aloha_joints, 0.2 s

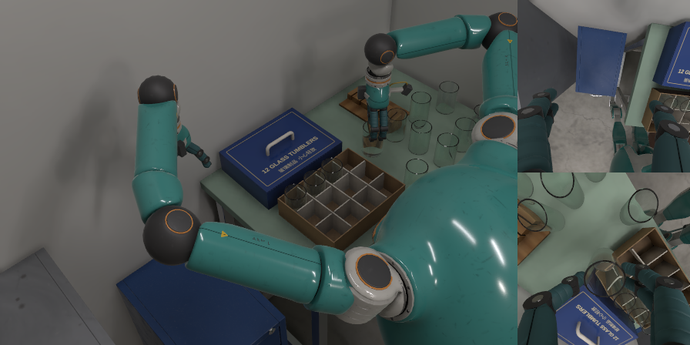R joints 99 87 -60 126 105 -93 -74, 401 -250 961, -1 1 -100, -74 67 1, 48, tips 0 -33 145, 12 32 146, -12 33 147. L joints 133 72 -89 84 -67 98 -49, 540 254 1075, 0 0 -100, 0 -100 0, 126, tips 0 75 145, 12 -74 147, -12 -74 147. Torso joints 411. Base. Camera -235 689 1968, 53 -45 -72, -70 -70 -8
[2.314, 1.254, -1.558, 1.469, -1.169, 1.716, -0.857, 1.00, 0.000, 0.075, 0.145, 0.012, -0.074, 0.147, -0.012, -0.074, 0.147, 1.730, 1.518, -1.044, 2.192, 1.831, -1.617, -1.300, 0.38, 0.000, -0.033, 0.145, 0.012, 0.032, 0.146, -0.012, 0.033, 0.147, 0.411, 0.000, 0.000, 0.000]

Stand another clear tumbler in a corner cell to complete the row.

[2.315, 1.255, -1.558, 1.471, -1.168, 1.716, -0.856, 1.00, 0.000, 0.075, 0.145, 0.012, -0.074, 0.147, -0.012, -0.074, 0.147, 1.765, 1.366, -1.055, 2.099, 1.796, -1.654, -1.273, 0.26, 0.000, -0.021, 0.143, 0.012, 0.023, 0.145, -0.012, 0.023, 0.145, 0.411, 0.000, 0.000, 0.000]
